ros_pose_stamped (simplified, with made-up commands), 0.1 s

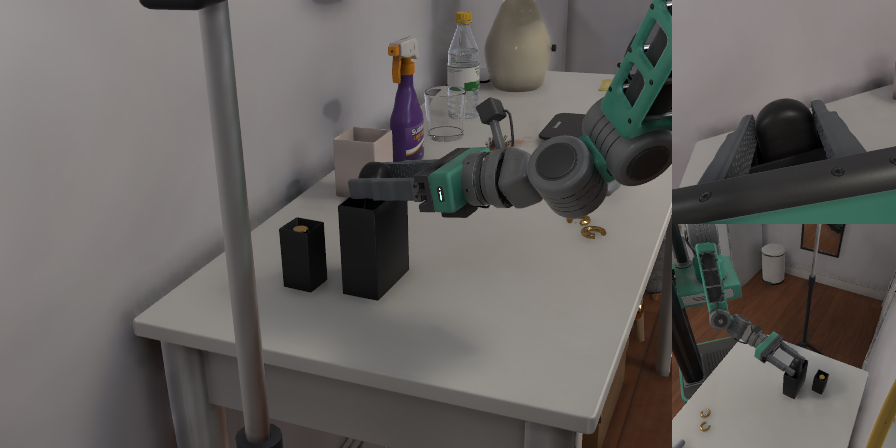R 258 -629 143, 59 -79 -17, -80 -60 0, 57. Camera 642 393 547, -28 -88 -39, -94 33 -5
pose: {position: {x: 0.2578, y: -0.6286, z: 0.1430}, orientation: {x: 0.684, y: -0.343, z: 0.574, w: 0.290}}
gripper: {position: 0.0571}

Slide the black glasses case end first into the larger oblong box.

pose: {position: {x: 0.2576, y: -0.6287, z: 0.1407}, orientation: {x: 0.684, y: -0.343, z: 0.574, w: 0.290}}
gripper: {position: 0.0398}
